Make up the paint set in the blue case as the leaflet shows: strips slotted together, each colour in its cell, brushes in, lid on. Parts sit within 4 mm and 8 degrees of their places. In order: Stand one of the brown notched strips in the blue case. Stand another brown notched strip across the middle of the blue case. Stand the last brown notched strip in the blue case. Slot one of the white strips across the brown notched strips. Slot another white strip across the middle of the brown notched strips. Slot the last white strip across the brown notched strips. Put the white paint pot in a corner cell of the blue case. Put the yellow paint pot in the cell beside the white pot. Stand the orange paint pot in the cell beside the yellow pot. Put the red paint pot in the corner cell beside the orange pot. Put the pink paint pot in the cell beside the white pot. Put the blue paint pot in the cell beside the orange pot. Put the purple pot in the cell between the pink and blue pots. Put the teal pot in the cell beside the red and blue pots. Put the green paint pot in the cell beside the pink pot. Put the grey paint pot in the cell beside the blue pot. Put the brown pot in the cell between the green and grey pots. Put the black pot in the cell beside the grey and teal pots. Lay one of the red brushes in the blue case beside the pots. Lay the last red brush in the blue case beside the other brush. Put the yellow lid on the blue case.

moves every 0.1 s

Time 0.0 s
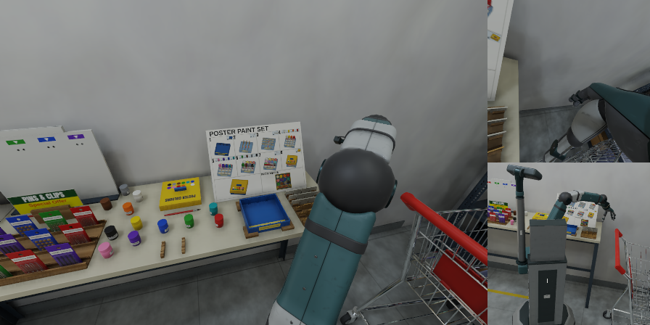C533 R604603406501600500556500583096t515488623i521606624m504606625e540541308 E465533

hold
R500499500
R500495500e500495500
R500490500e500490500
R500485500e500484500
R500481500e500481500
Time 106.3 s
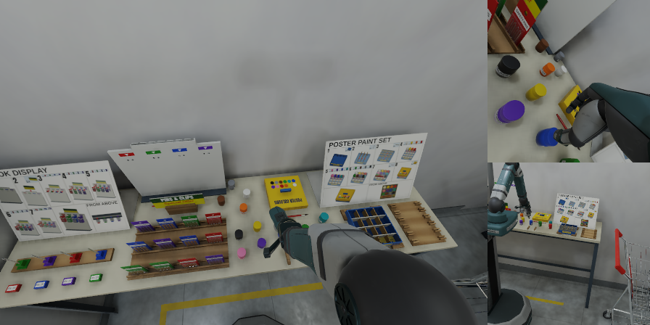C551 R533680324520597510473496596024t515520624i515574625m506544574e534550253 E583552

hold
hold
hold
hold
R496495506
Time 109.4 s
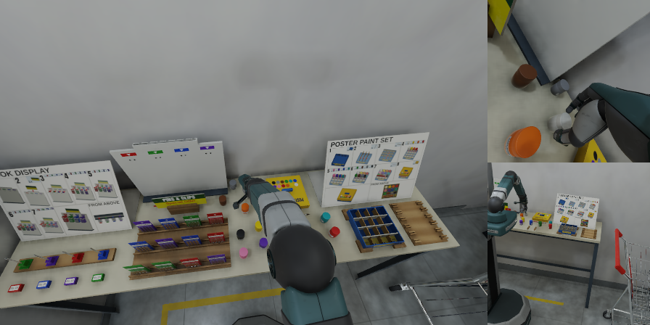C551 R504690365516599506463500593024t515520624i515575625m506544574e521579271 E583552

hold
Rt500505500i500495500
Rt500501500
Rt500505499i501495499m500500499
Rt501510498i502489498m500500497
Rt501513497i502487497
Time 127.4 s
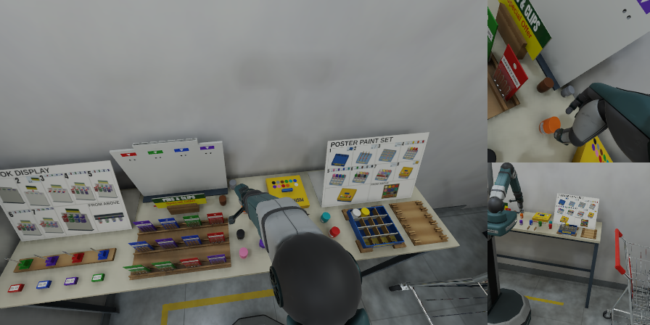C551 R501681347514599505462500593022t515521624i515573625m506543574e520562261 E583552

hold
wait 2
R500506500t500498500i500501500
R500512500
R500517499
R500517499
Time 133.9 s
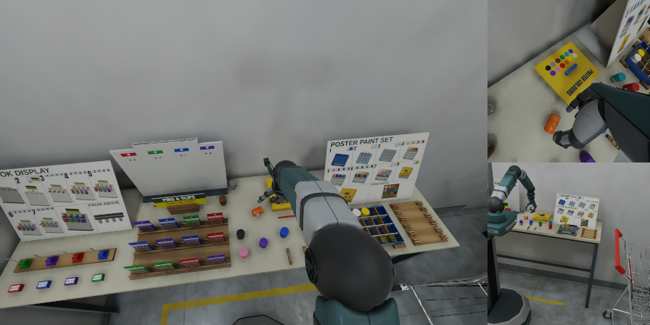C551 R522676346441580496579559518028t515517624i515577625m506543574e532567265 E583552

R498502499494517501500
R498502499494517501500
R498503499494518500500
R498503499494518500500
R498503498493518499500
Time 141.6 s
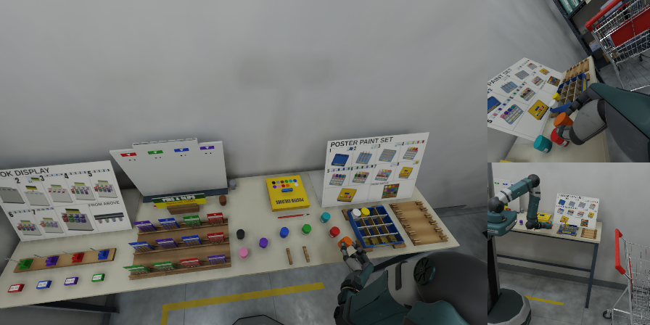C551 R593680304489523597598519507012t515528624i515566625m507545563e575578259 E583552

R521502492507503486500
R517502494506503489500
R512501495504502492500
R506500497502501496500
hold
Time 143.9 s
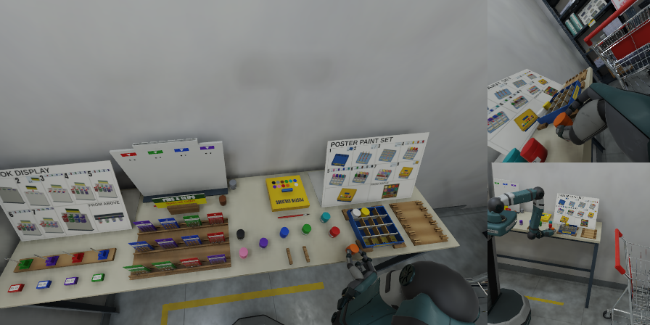C551 R601692301497515599600501503012t515528624i515566625m507545563e583599261 E583552

R500501499
hold
Rt500512497i502488497
Rt500504499i501496499
Rt500499500i500501500
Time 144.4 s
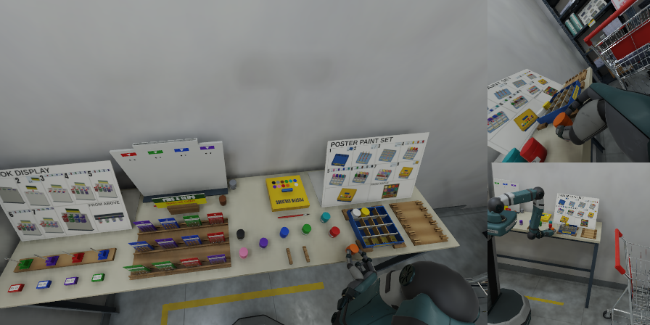C551 R601692301497515599600501503014t515527624i515566625m507545563e583599261 E583552

Rt500497500i500503500
Rt500495500i500505500
Rt500490500i500510500m500499505
Ri500508501m500498507
Rt500495501m500499507
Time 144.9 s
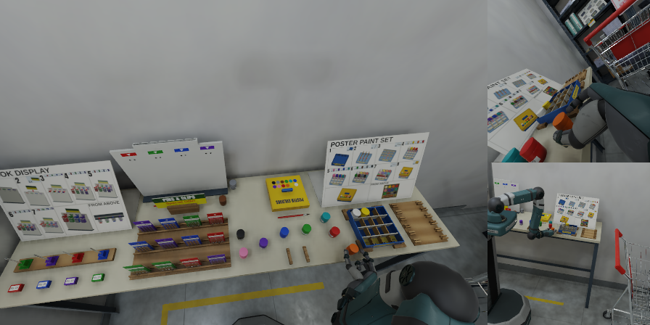C551 R601692301497516599600501503028t515517624i515577625m507543568e583599261 E583552

Rm500500506
hold
R500498500m499501503
R500489500
R500479500500500499500m500500501
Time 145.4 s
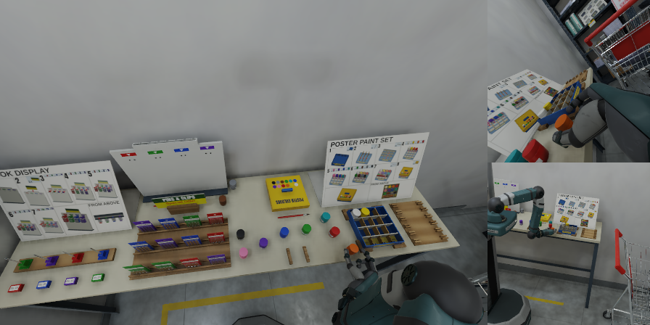C551 R601689301497516599600501503029t515516625i515577626m506544574e583597261 E583552

R500473500497499497500
R500474501492499495500
R500481501488498493500
R500489501486497491500
R499494502485496490500
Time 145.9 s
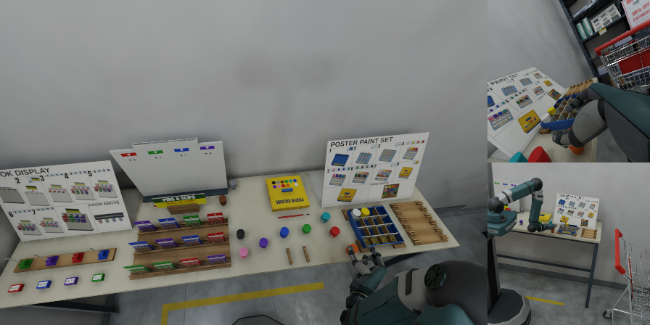C551 R601680301497533594599490507029t515516625i515577626m506543574e581582257 E583552

R499495502484496490500
R500496502484495491500
R500496502484495491500
R500497503484494491500
R499497503484494491500
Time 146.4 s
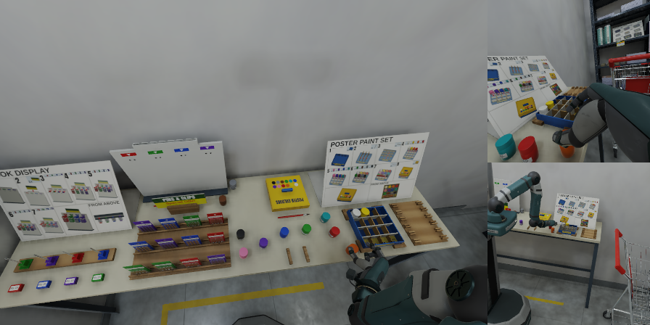C551 R601679302497559580595478520029t515516625i515577626m506543574e577570253 E583552

R499497503484493491500
R499498502484493491500
R500498502485492491500
R500498503485492492500
R499498503485491492500
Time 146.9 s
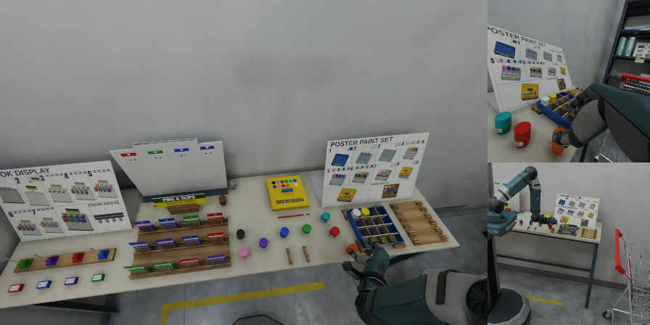C551 R601679303498579561587472540029t515516625i515577626m506543574e573561249 E583552

R499499503485491492500
R500499503485490492500
R500499503485490492500
R499499503486490493500
R499500503486489493500
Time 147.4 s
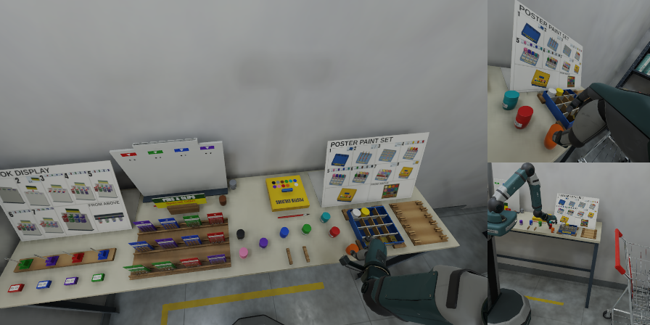C551 R601680303501592538575474561029t515516625i515577626m506543574e570554246 E583552

R500499503486489493500
R500500503486489493500
R499500503487488494500
R499500503487488494500
R499500503487487494500
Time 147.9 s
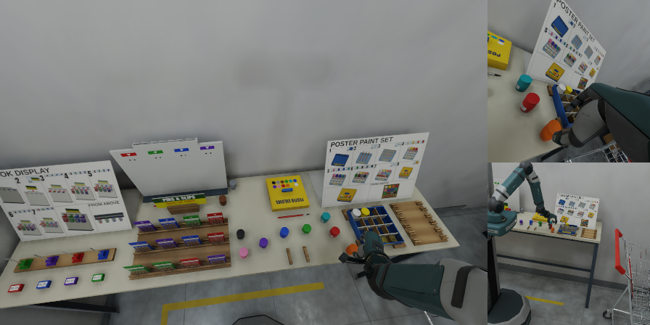C551 R601680304507599515557484581029t515516625i515577626m506543574e567551244 E583552

R499500503487487494500
R499501502488487494500
R499501502489488495500
R499501502490488496500
R499500502491489496500
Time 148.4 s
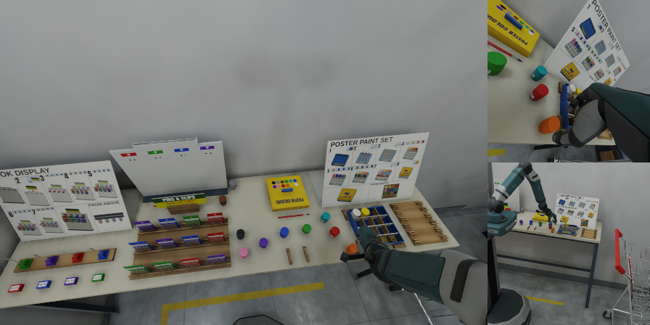C551 R601681304515599497536497593029t515516625i515577626m506543574e566550244 E583552

R499500501494493498500
hold
hold
R500500500500500500500
R500501500t500502500i500499500
R500507500t500507499i500494499m500500499
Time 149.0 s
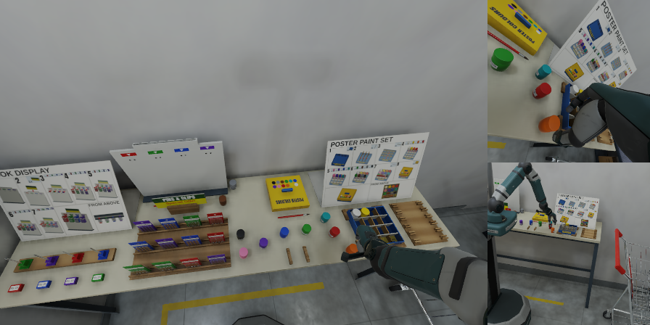C551 R601681305516599494532500595028t515517625i515576626m506543574e565550244 E583552

R500512501t500502500i500499500m499500500
R500516501t500508499i500493499m500500499
R500517501t500499500i500501500m500500501
R501514501i500501500
R500511500
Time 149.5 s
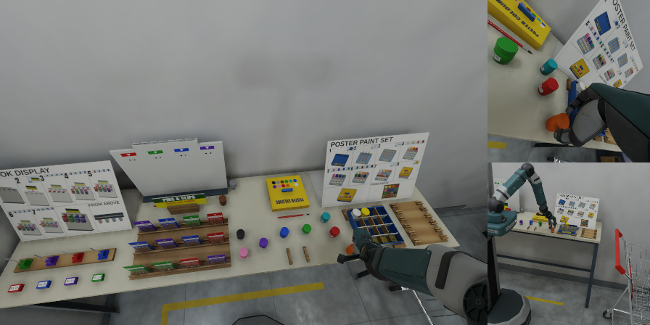C551 R601689305516599494532500595023t515521624i515574625m506543574e568555248 E583552

R500506499
hold
R500500500
hold
Rt500505500i500495500
Ri500490500
Rt500505500i500496500
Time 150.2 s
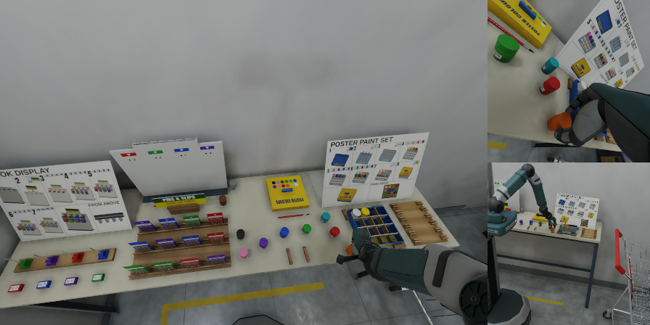C551 R601690305516599494532500595018t515523624i515570625m506543574e568557249 E583552

Rt500504500i500495500
Rt500502499i500497499
Rt501507498i501492498m500500497
Rt501512497i502488497
Ri502488497m500500497
R500498500t501512497i501488497m500500497
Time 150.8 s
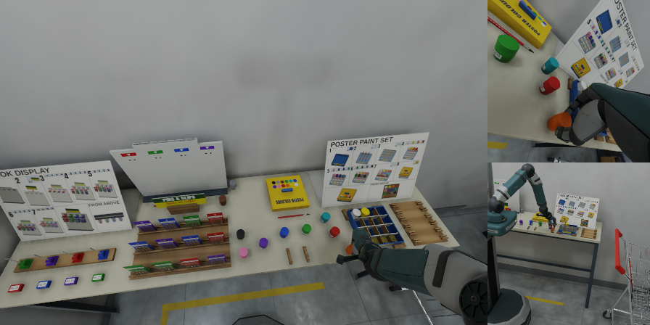C551 R601690305516599494532500595015t515525624i516566625m506543571e568557249 E583552

R500490500m500500497
R500480500m500500497
R503469503m500500497
R508463508
R519471521500501500500m500500497
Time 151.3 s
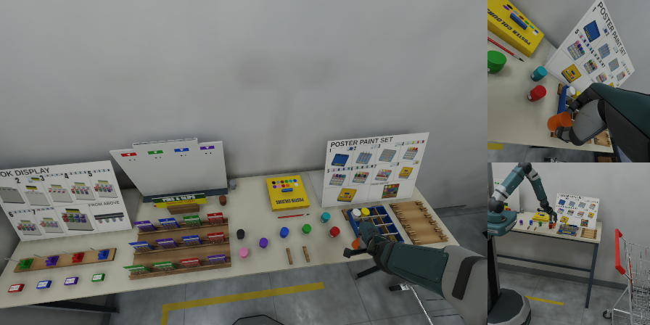C551 R603677308516599495532500595015t515525624i515567625m506543567e565550243 E583552

R529485533
R536496540500502500500m500500497
R537499541
R536500540500502500500
R536500539m500502499
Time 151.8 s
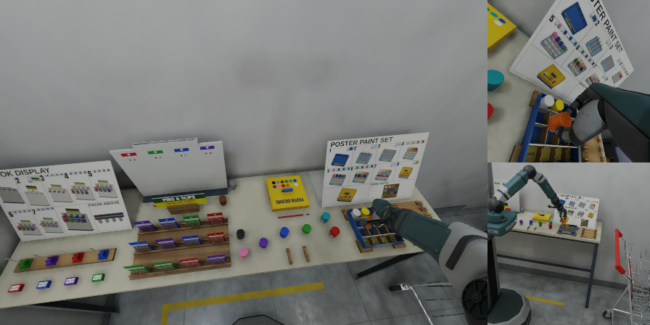C551 R621675328515599493535501594015t515525624i515567625m506544563e571559249 E583552

R534501537501501499500
R531501534501501499500
R523500526
R516500518501501500500
R508500509
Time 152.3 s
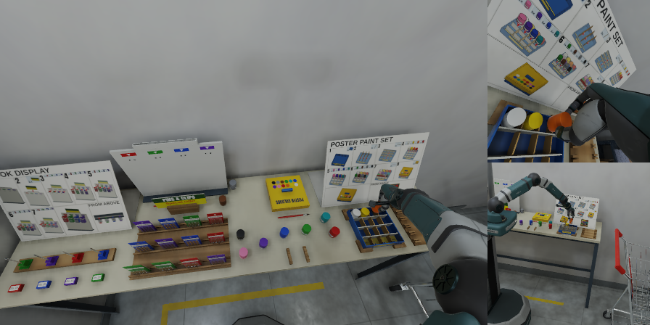C551 R634675341515599493537501593016t515526624i515567625m506545563e577573255 E583552

R503500503
hold
hold
R500509499
R500519499
R500526500
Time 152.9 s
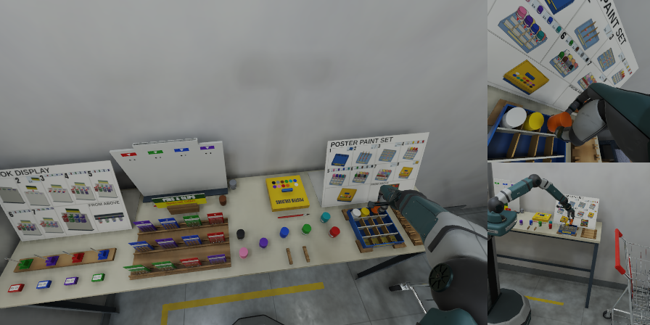C551 R634679342516599493537500593016t515526624i515567625m506545563e578576257 E583552

R500526500
R500523499
R500517499
R500509500
hold
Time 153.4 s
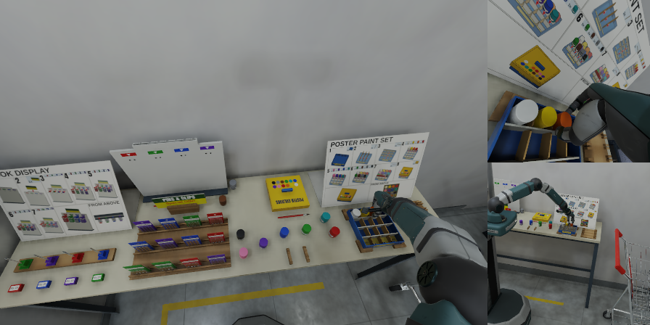C551 R634689342516599494537500593016t515525624i515566625m506545563e579582259 E583552

hold
R500502500t500509498i502491498
Rt500503499i501497499
Rt500499500i500501500
Rt500497500i499504500
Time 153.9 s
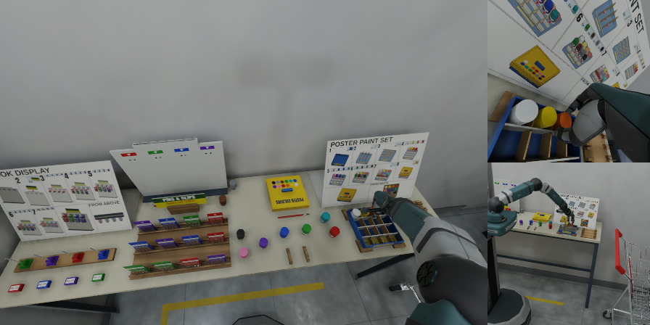C551 R634689342516599494537500593018t515523624i515566625m506545563e579583259 E583552

hold
hold
R500500499i500503501
R499491499
R496481498t500501500i500503501
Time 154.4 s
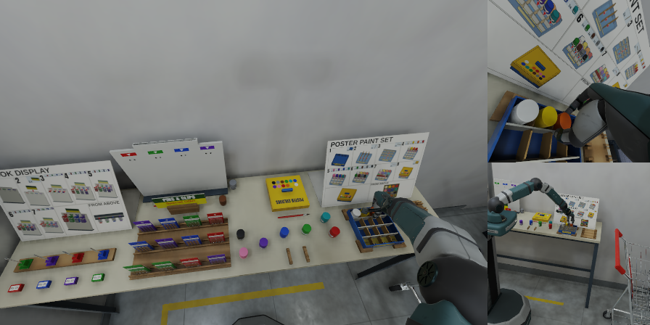C551 R634688341516599494537500593021t515522624i515570625m506545563e579581258 E583552

R481478491501502502500i500502500m500499504
R465483483502503504500t500500501m500499506
R454490478503504506500m500500506
R449496476503504507500t500499500m500500506
R448500475502504507500m500499505
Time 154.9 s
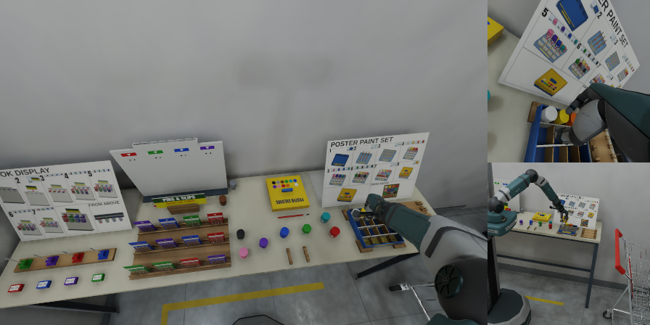C551 R616681333509600497542499591022t515522625i515572625m506544570e571565254 E583552

R448500476502504507500m500499504
R451500477502504507500
R454501479502504507500
R464501484502503505500m500500501
R475500489501502504500
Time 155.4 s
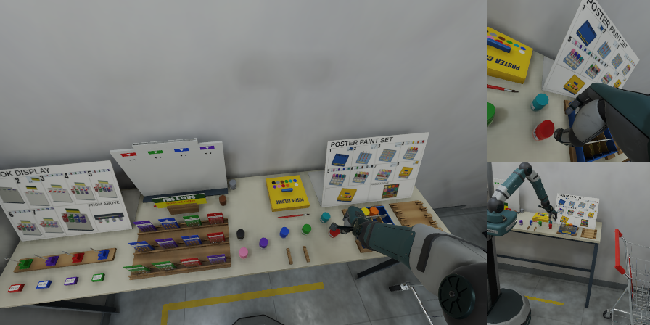C551 R593681323498600502547499588022t515521624i515572625m507543574e562555251 E583552

R486500495
hold
hold
hold
R500506500t500498500i500502500
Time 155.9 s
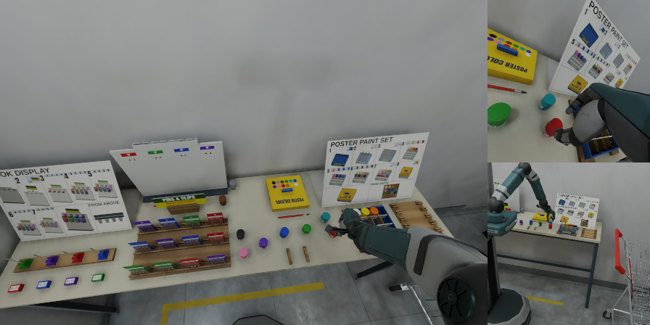C551 R589681321496600502548500588021t515521624i515572625m507543574e561554250 E583552

R500513500
R500517500
R500516500
R500514499
R500511499
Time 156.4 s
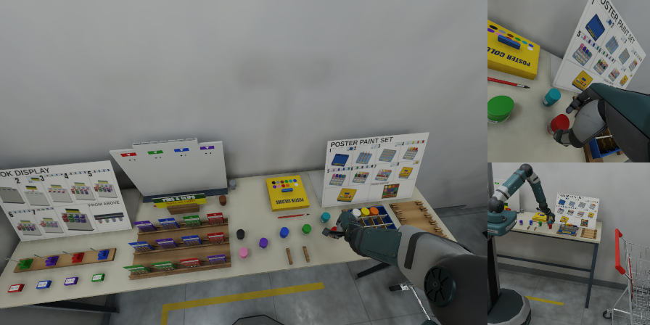C551 R589688321496600502548500588024t515519624i515574625m507543574e562559254 E583552

R500506500
R500502500
hold
hold
Rt500505500i500495500
hold
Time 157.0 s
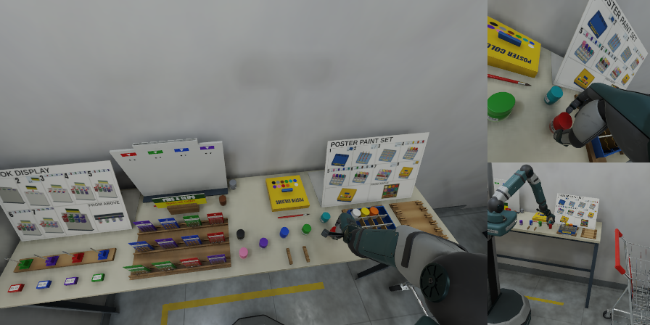C551 R589690321496600502548500588023t515520624i515573625m507543574e563560255 E583552

Ri500495500
Rt500504500i500495500
Ri500495500
Rt500501500i500497500
Rt500506499i501493498m500500498
Rt501511497i502488496m500500497
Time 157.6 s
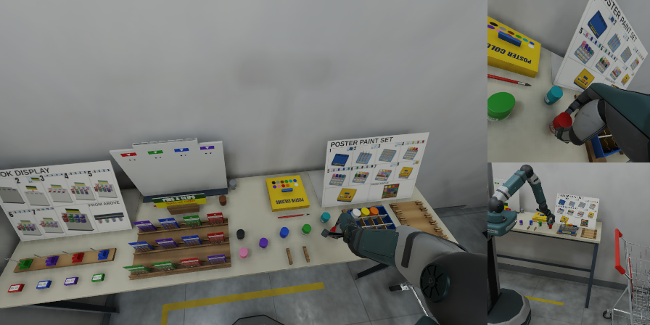C551 R589690321496600502548500588016t515524624i515568626m507543574e563560255 E583552

R500495500t501513497i502488497m500500497
R500485500t501514497i502488497m500500497
R502473501m500500497
R506463502500501500500m500500497
R516462506500502500500m500500497
